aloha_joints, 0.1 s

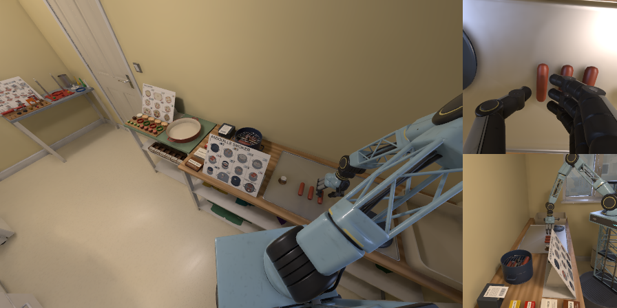R joints 70 42 20 120 -36 23 -76, 391 -436 79, 0 0 -100, 57 82 0, 32, tips 0 -29 176, 30 26 178, 0 27 178, -30 26 178. Torso joints 603. Base. Camera 17 193 933, 66 -9 -74, -13 -99 0
[1.219, 0.739, 0.355, 2.101, -0.627, 0.409, -1.323, 0.21, 0.000, -0.029, 0.176, 0.030, 0.026, 0.178, 0.000, 0.027, 0.178, -0.030, 0.026, 0.178, 0.603, 0.000, 0.000, 0.000]

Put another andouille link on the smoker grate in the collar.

[1.184, 0.785, 0.313, 2.090, -0.650, 0.367, -1.298, 0.23, 0.000, -0.030, 0.176, 0.030, 0.028, 0.178, 0.000, 0.028, 0.178, -0.030, 0.028, 0.178, 0.603, 0.000, 0.000, 0.000]
